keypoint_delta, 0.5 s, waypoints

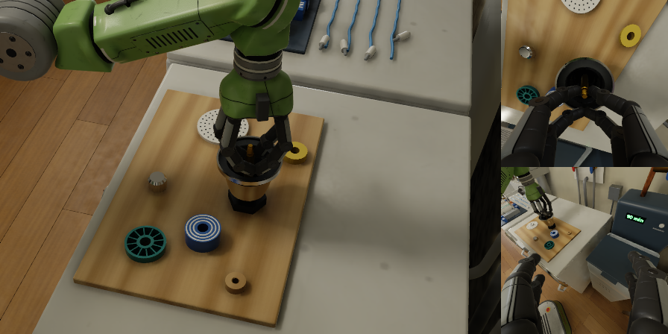R -231 539 298, 67 62 41, 45 10 -89, 126, tips 18 -74 147, 18 74 147, -18 74 147, -18 -74 147. L 36 690 698, 1 100 -7, 98 0 18, 8, tips 18 12 146, 18 -12 145, -18 -5 143, -18 5 143. Base. Camera 807, 3 71 70, 100 -5 0

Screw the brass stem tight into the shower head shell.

L491500504467501487501501531t500488494i500517492m500511494r500488494 B500500500
